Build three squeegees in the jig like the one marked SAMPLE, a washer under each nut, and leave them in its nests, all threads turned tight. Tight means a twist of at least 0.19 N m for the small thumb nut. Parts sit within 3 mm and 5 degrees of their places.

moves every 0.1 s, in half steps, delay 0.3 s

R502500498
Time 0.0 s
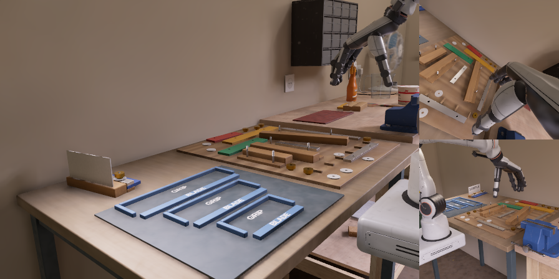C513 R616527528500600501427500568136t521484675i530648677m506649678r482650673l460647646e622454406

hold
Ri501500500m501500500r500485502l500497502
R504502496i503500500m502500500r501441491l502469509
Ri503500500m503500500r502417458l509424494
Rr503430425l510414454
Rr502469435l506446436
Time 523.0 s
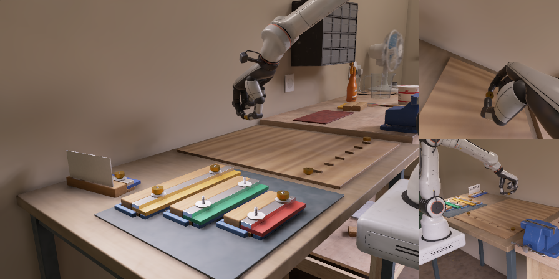C513 R526555526500600501449499586008t524545654i525585656m509563589r486561579l468559572e621452429

R465500374496474500500
R465500374496476502500
R465502374496476502500
R466502372496474500500
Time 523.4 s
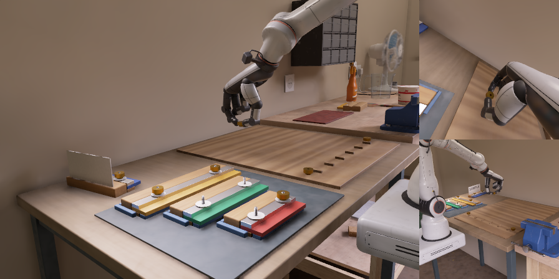C513 R519555499500600501433499574008t524545654i525585656m509563589r486561579l468559572e630452422

R465500374496474500500
R463500374496476500500
R466502372496476500500
R466502370496474500500
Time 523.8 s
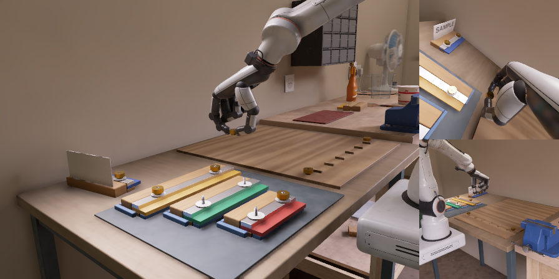C513 R511555473500600502421499561008t524545654i525585656m509563589r486561579l468559572e635452421

R466502370496474500500
R464502370496474500500
R466504370496474500500
R469506377496476500500
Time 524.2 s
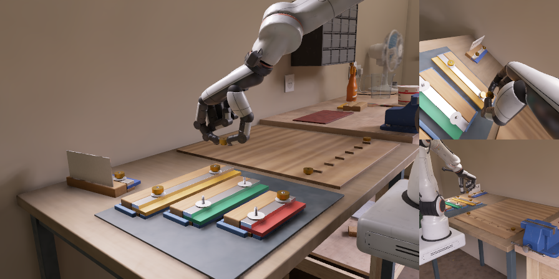C513 R503555446500600502411499546008t524545654i525585656m509563589r486561579l468559572e635452424

R471510385496476500500
R476522403494480500500
R483538427494486502500
R492546456496492502500
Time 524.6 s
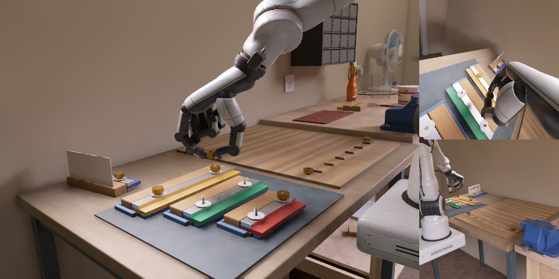C513 R496555421500600502404500529008t524545654i525585656m509563589r486561579l468559572e627452425

R499548478
R502540490
R504526496
R502512498
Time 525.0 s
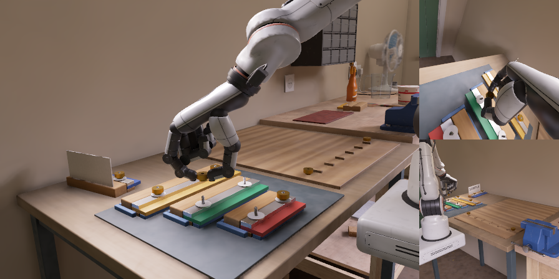C513 R493563410500600501403500522008t524545654i525585656m509563589r486561579l468559572e620452423

hold
R504504496
hold
hold
